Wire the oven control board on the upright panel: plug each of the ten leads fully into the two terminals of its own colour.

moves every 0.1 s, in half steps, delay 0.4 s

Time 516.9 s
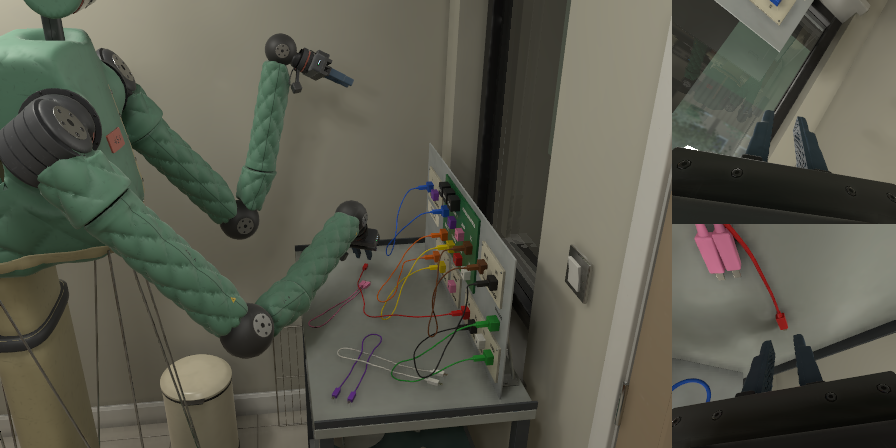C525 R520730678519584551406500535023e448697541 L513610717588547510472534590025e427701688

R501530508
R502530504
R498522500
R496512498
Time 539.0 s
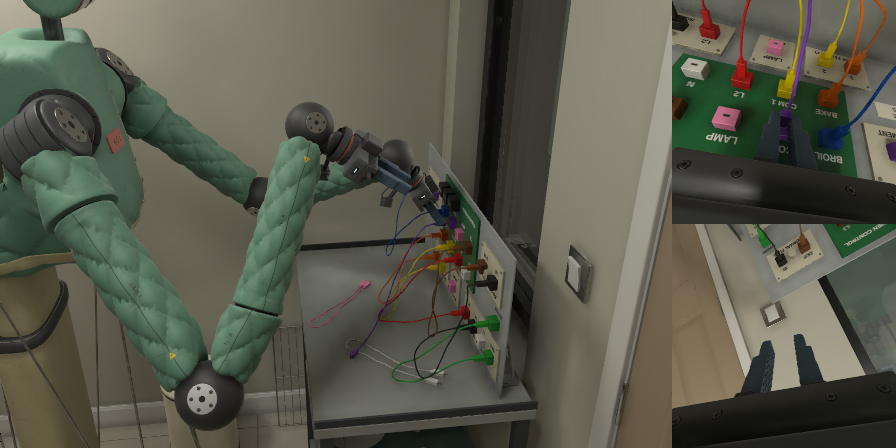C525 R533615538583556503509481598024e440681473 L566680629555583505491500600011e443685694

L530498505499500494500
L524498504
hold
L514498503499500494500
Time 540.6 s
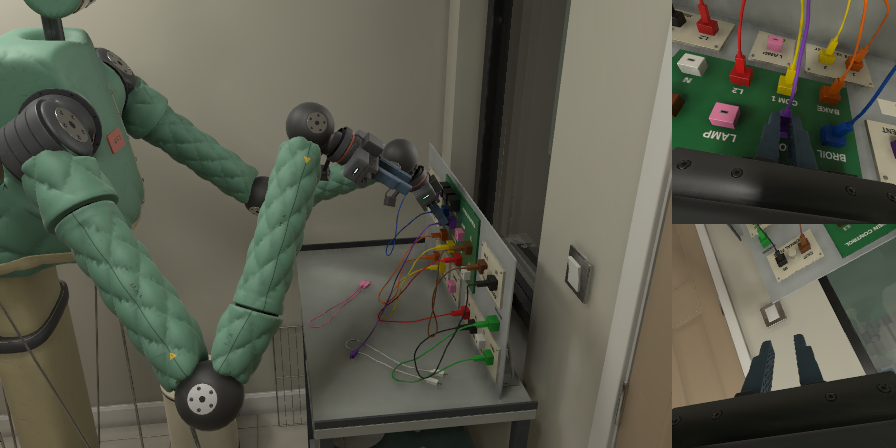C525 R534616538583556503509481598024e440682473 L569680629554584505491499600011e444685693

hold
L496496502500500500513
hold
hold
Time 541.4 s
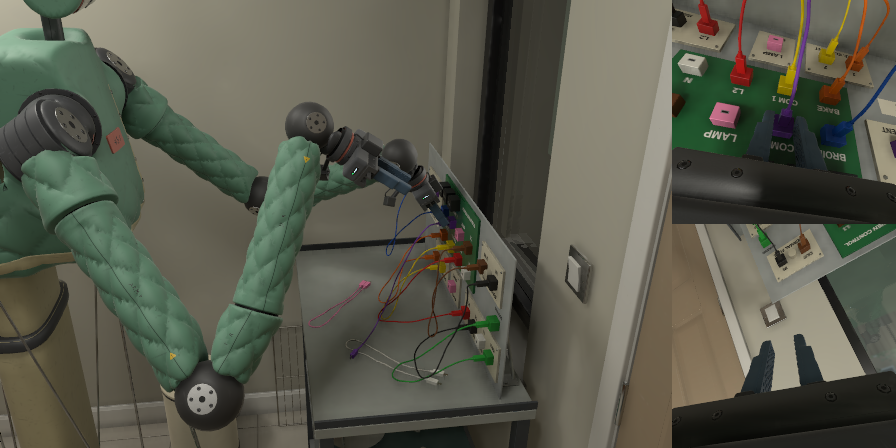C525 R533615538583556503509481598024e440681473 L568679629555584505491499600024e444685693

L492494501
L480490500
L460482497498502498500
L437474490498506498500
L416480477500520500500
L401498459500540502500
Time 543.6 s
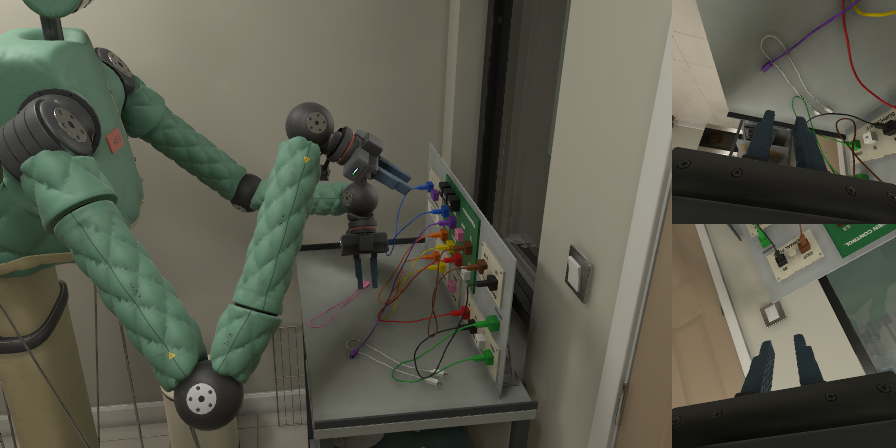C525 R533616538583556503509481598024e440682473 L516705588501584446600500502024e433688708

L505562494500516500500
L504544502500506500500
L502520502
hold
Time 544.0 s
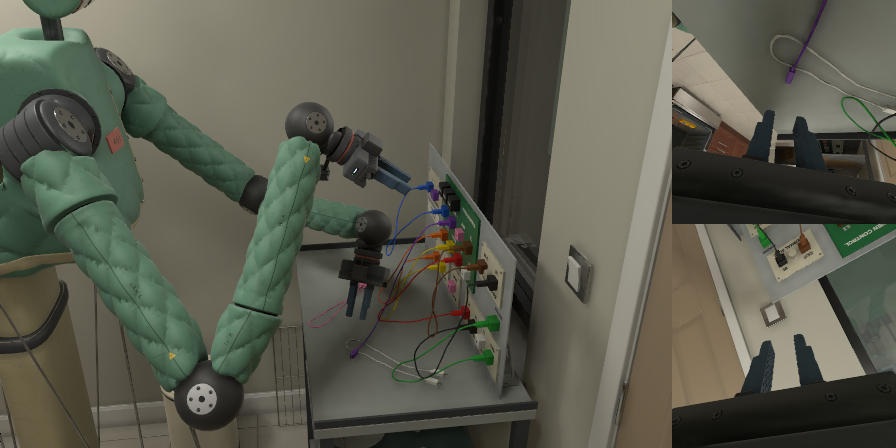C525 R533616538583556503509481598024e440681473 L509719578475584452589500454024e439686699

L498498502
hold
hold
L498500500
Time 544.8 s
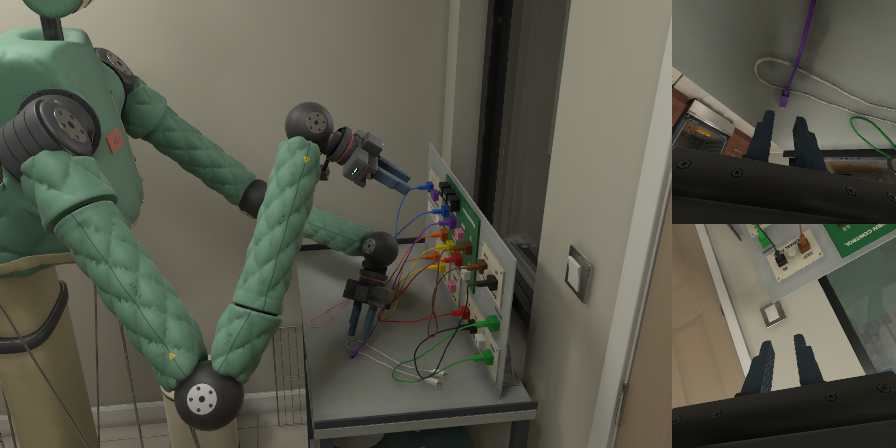C525 R533615538583556503509481598024e440681473 L510730577472584454585500448024e440688696

L491530493500496500500
L494526495
L496518500
L498508502
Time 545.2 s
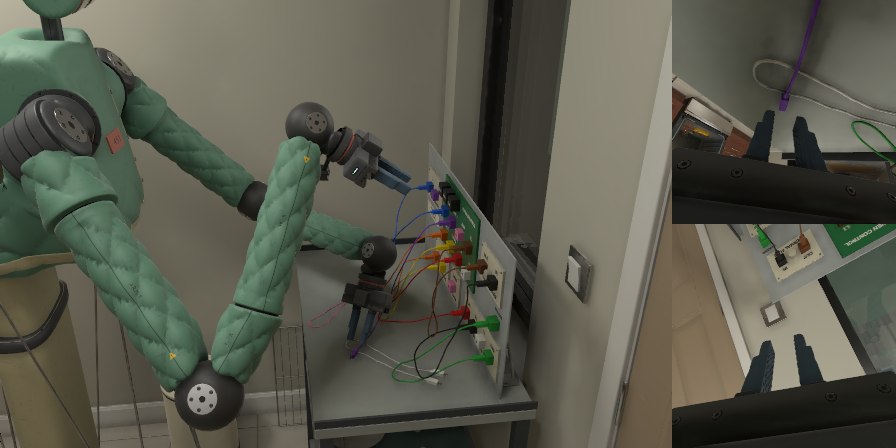C525 R533616538583556503509481598024e440681473 L509733576473584453586500450024e438690695

hold
hold
L496496502500500500477
hold
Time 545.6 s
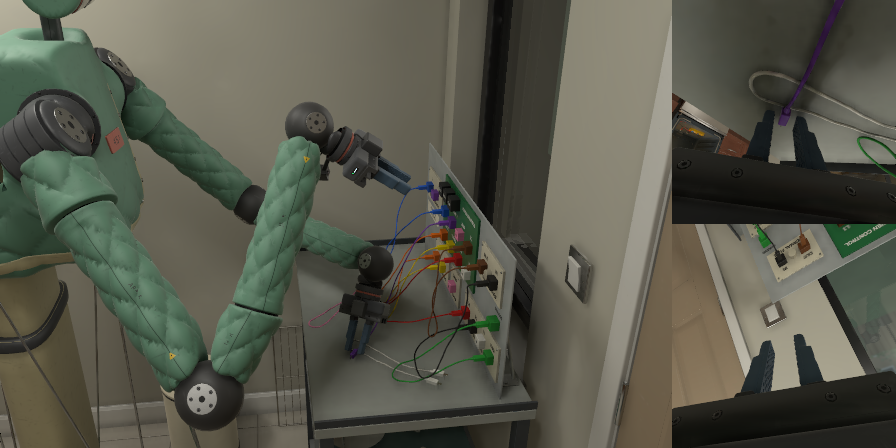C525 R533616538583556503509481598024e440681473 L508739575473584452587500451024e436691694

hold
hold
hold
hold
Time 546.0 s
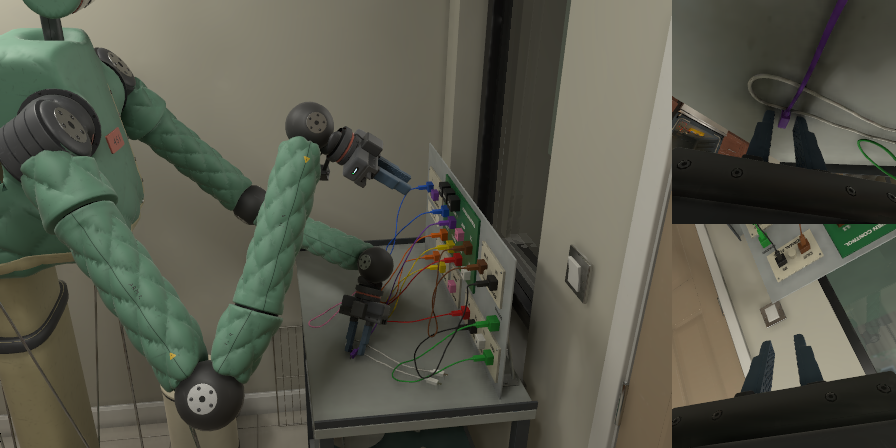C525 R533616538583556503509481598024e440681473 L508740575473584452587500451024e436692694

L496486502
L492472501
L480452500
L472432502
L480406504498496498500
L497392512497492494500
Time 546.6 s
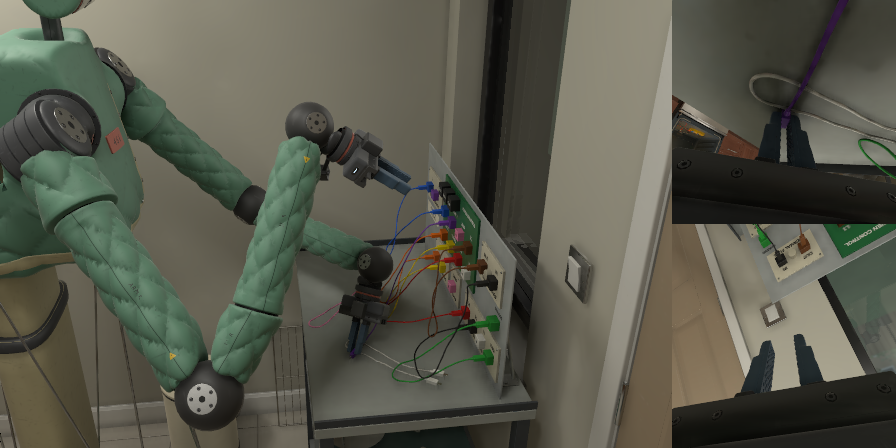C525 R533616538583556503509481598024e440681473 L508739575473584452587500451009e436692694

L523400536491476483500
L543418562488458471500
L551442581487446463500
L553458587490444459500e428520564
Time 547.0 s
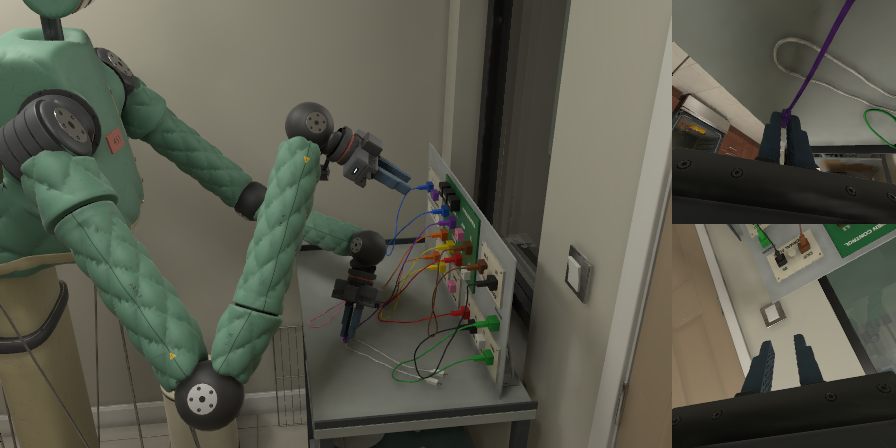C525 R533616538583556503509481598024e440681473 L504728575474584452588500452009e436690698

L551466587496444455500
L548464590500440454500
L542464592506440454500
L534466593510440457500e434538502
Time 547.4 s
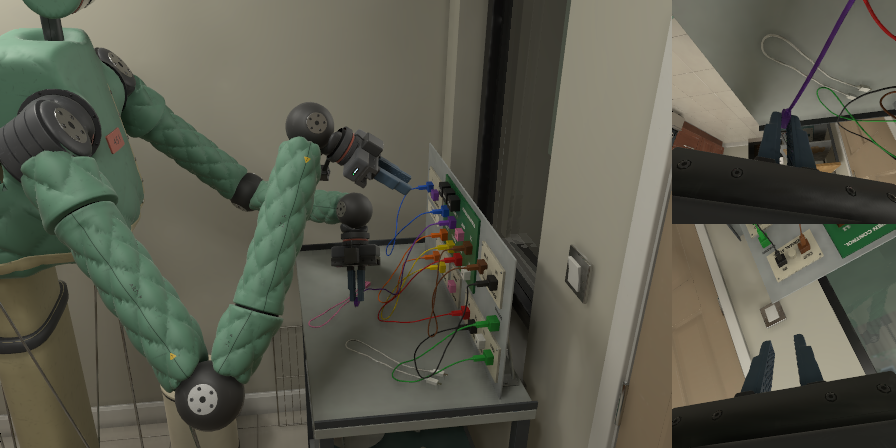C525 R533616538583556504509481598024e440681473 L512708586505582443595479479009e429689712

L526464595516442459500e441542485
L520464598520442460500
L517462602526440460500
L519462602527440464500
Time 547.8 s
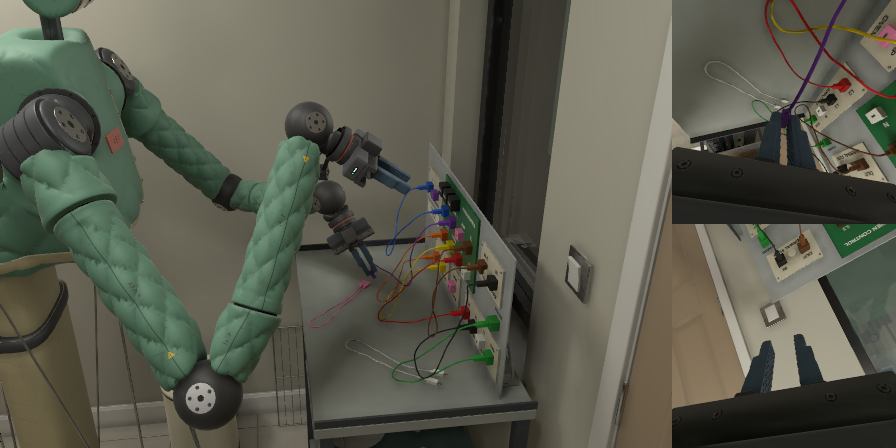C525 R533615538583556503509481598024e440682473 L522700605553572456584449518009e414694722

L523462602531440469500
L527462605535438471500
L531460603538438475500e541500463
L533460603542440480500
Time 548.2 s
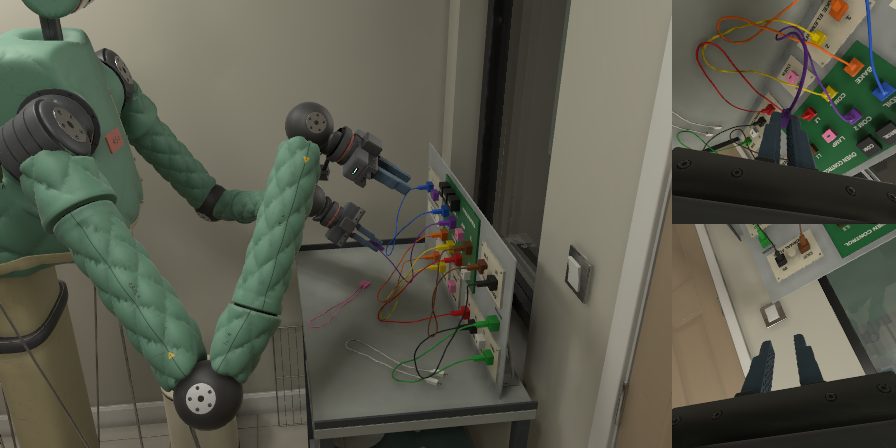C525 R533615538583556503509481598024e440682473 L527693623581557488557427538009e402702719

L533460601543440486500
L534464599543440490500
L551480585537450495500
L571498566528462498500e579466469
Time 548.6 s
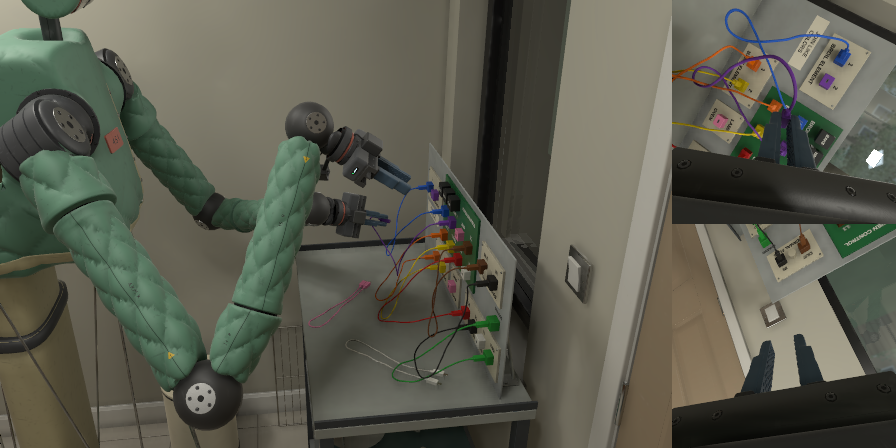C525 R533615538583556503509481598024e440682473 L532685645586535537521409536009e404704712

L577512541516478499500e569470466
L571518520e553478466
L552514506e539486471
L530504503
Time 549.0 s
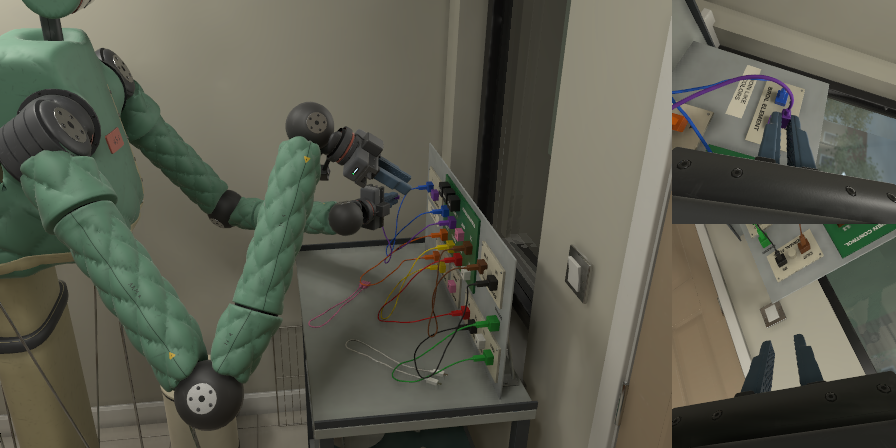C525 R533616538583556503509481598024e440682473 L543677668561506579501400507009e416700707

L512500501
L502498502
hold
hold
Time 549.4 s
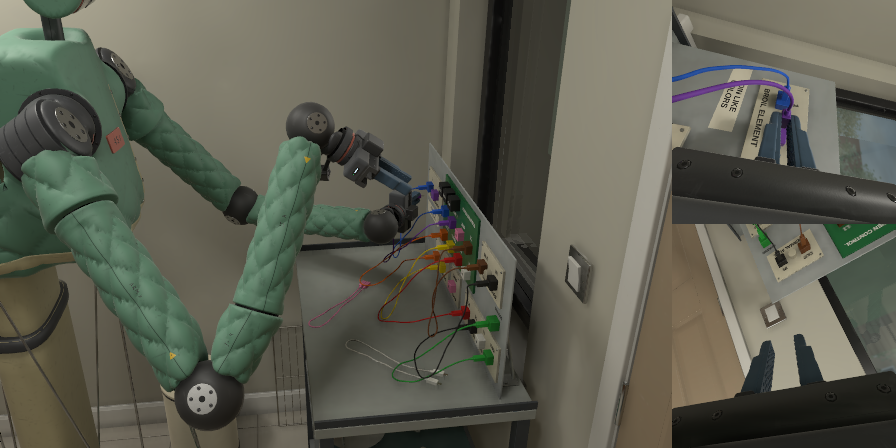C525 R534616538583556503509481598024e440682473 L558681674553500585500400500009e427695702

hold
hold
hold
L498496500
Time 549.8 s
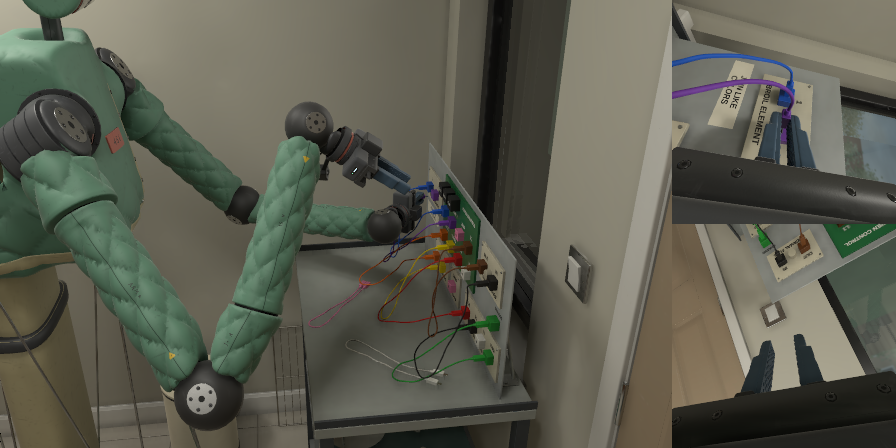C525 R533615538583556503509481598024e440682473 L560681674553500585500400500009e428695701

hold
hold
L498498502
hold
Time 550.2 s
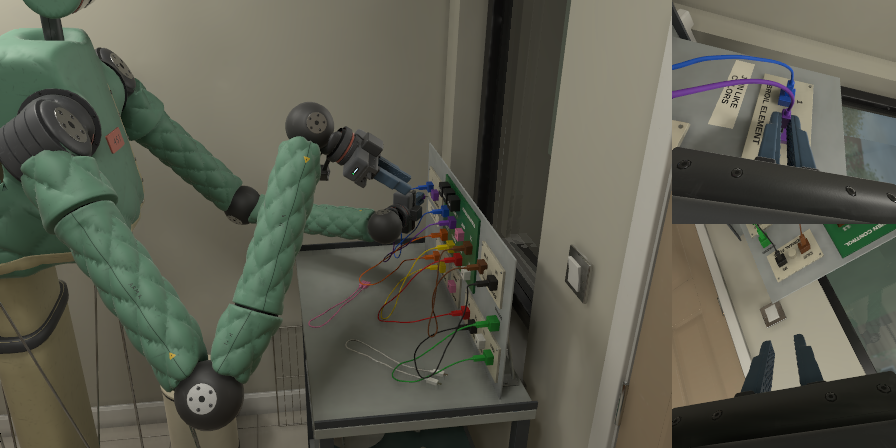C525 R533616538583556503509481598024e440682473 L560681674553500585500400500009e428695701

L500496502500496500500
L504494502500492500500
L508494501500492500500
L508496503
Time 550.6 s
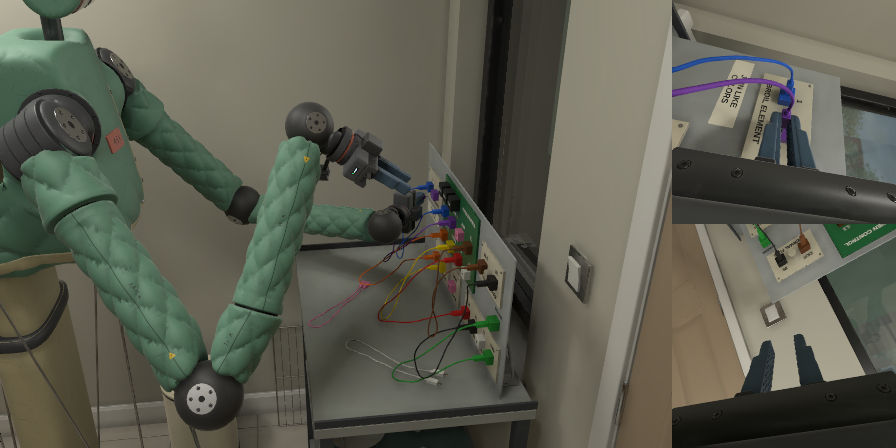C525 R533616538583556503509481598024e440682473 L560681674553500585500400500009e428695701

L508496505
L507496507
L509496507
L512498505500500500500
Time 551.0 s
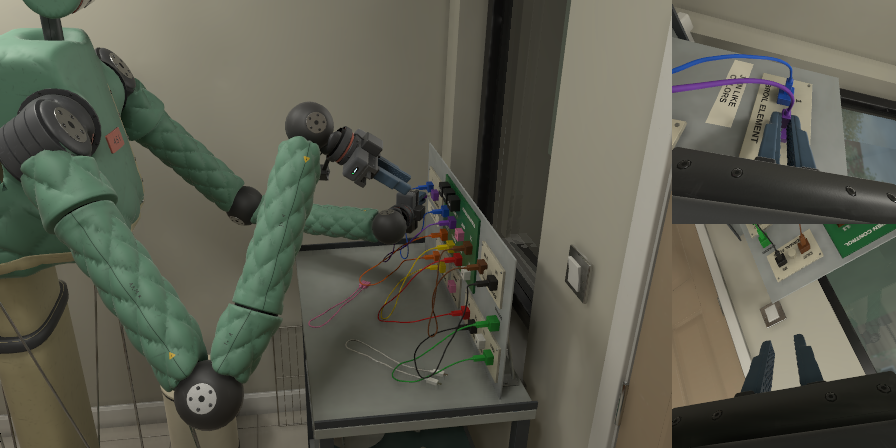C525 R533615538583556503509481598024e440682473 L561680673550500587500400500009e430694698

L512498505
hold
L510498505498502500500
hold
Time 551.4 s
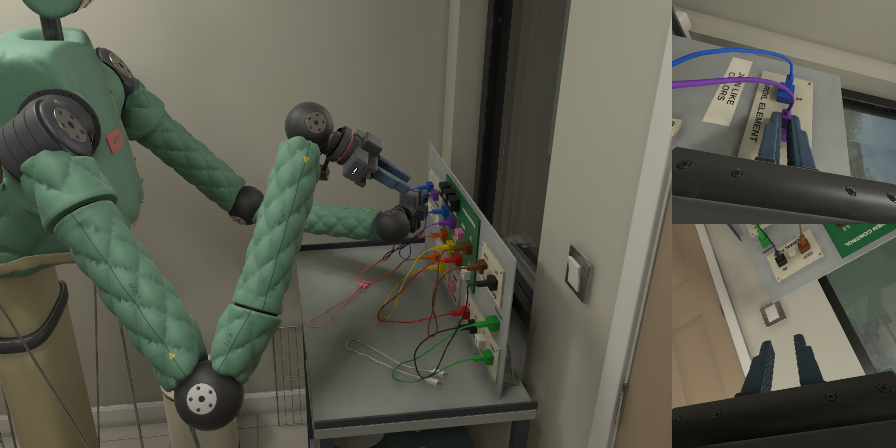C525 R533615538583556503509481598024e440681473 L563680674550500587500400500009e432694698

hold
hold
hold
hold
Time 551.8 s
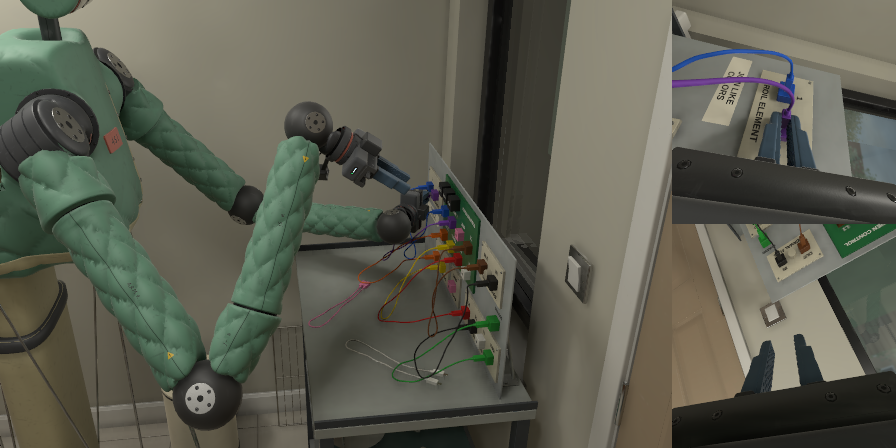C525 R533615538583556503509481598024e440682473 L563680674550500587500400500009e432693697

L512498505
L516498503
L520498506
L526498506500504500500
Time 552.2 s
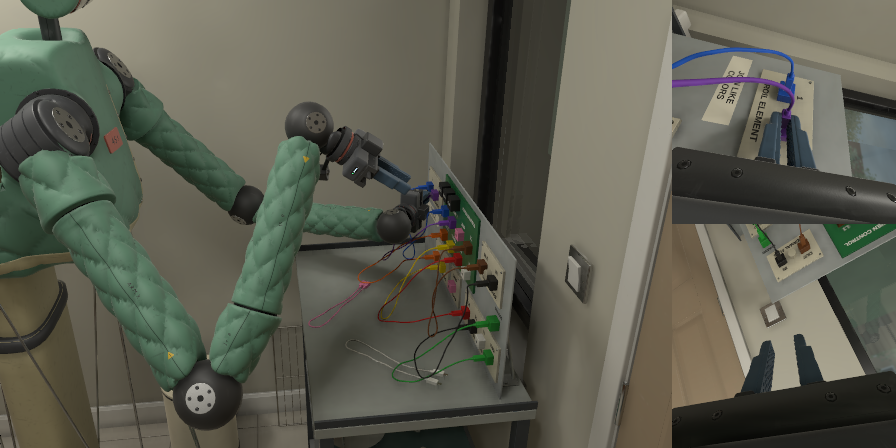C525 R533615538583556503509481598024e440682473 L563680674550500587500400500009e432693697

L530498507500506500500
L532498507
L526498506
hold
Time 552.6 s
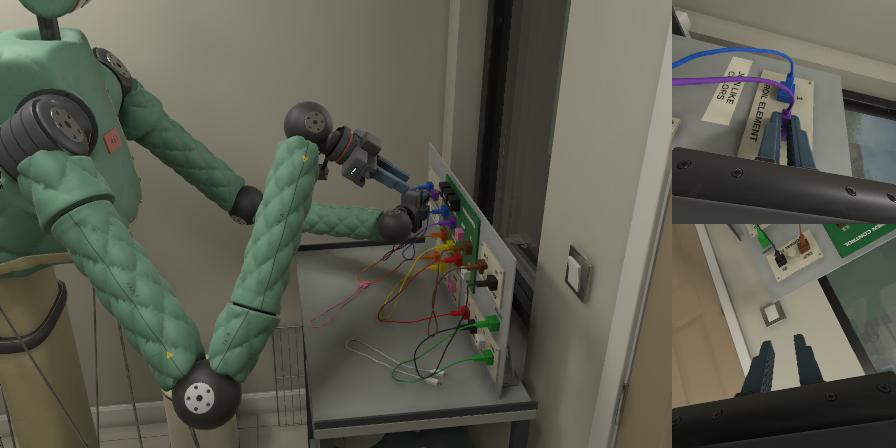C525 R533615538583556503509481598024e440682473 L563680674549500587500400500009e433693696

L516498505498502500500
L508498505498500500500
L502498504
L500498502498498500500
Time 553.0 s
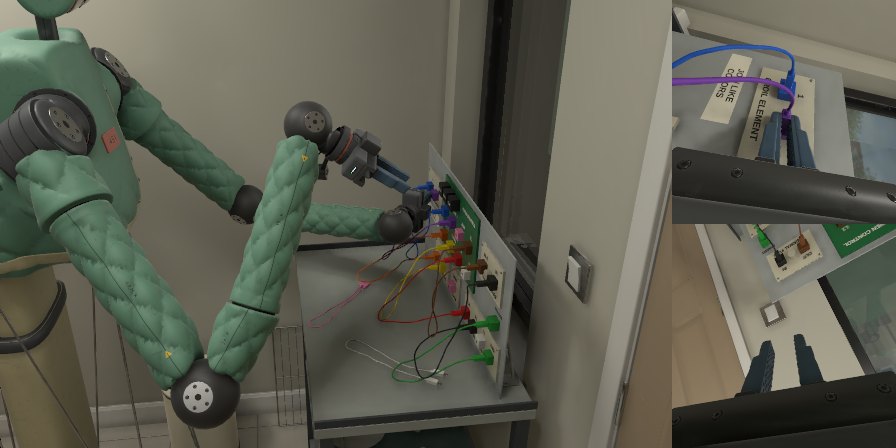C525 R533615538583556503509481598024e440682473 L565680674550500587500400500009e433693696

L500498502
hold
hold
hold
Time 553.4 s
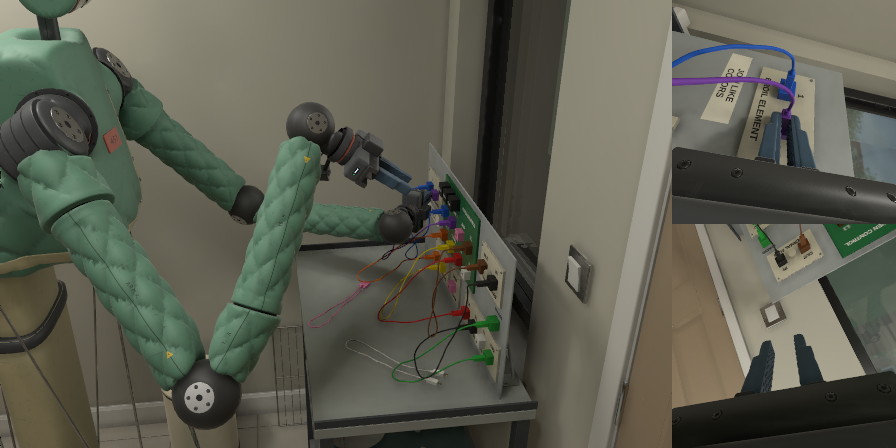C525 R534616538583556503509481598024e440682473 L565680674550500587500400500009e433693697

L496496502500500500500
hold
hold
hold
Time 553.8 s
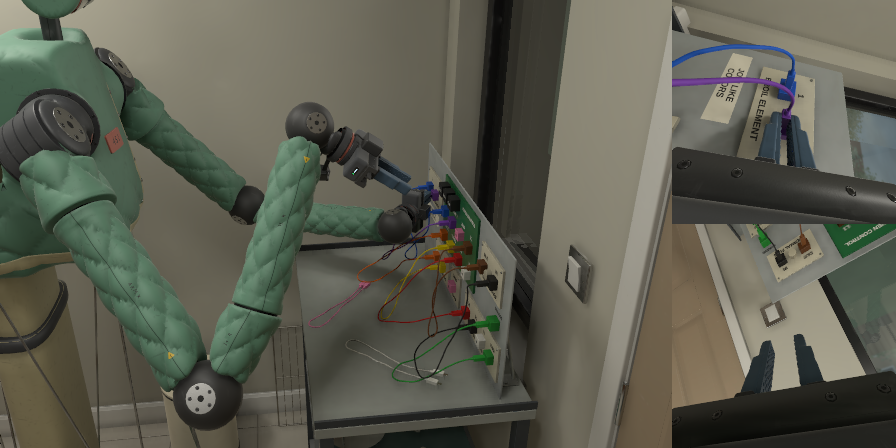C525 R533616538583556503509481598024e440682473 L565680674550500586500400500009e432693697

L496496502500500500500
hold
hold
hold
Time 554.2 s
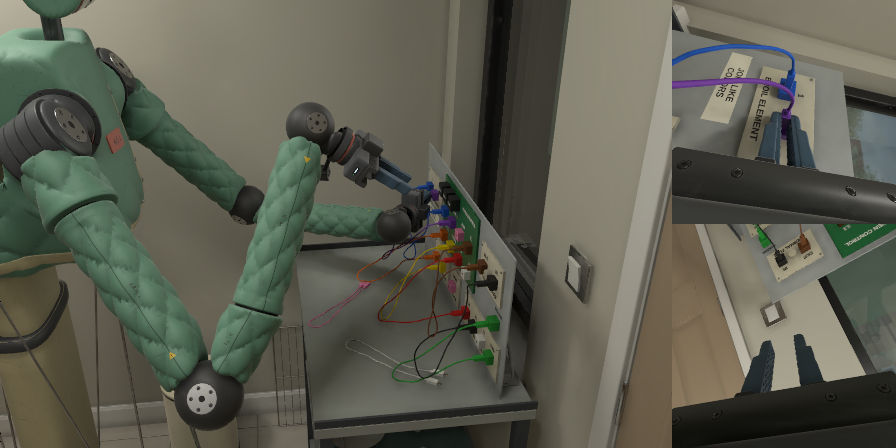C525 R534616538583556503509481598024e440682473 L564680674551500586500400500009e432694698

R496498504 L496496502500498500515
R497504512500498500500
R496514524500496502500
R492530543500490504500
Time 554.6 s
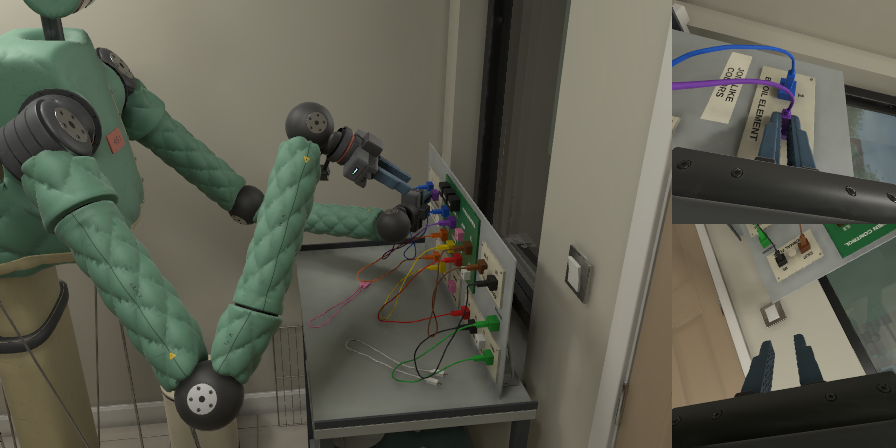C525 R533616538583556503509481598024e440682473 L564680674552500585500400500009e431694698

R491546561497484506500 L496498502
R491562580495480508500 L490498497500496500500
R488576593495476508500 L477500488498494500500
R485582601495474508500 L454498478494496497500
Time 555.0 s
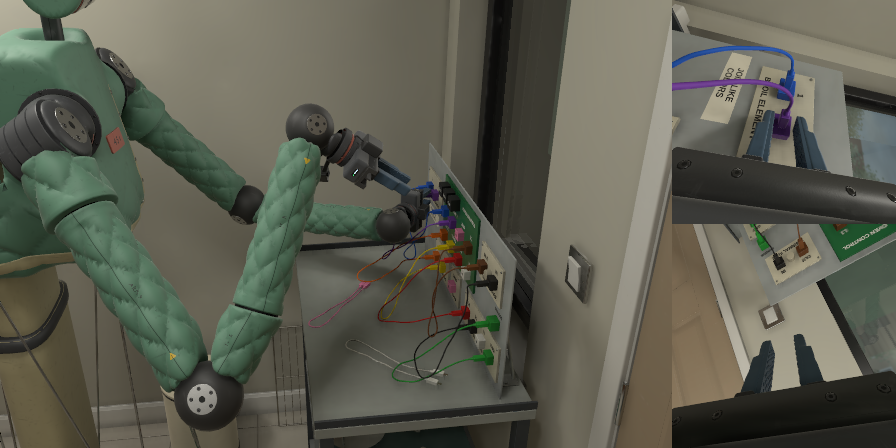C525 R533617540582556505508481598024e440682474 L564680674552500585500400500024e431694698

R485580599495474510500 L428494472490498497500
R483582603495472510500 L403486482470496495500e446546471
R483582601493472507500 L396476501451492490500e422570427
R483582601493474507500 L404472522439490487500e420572407
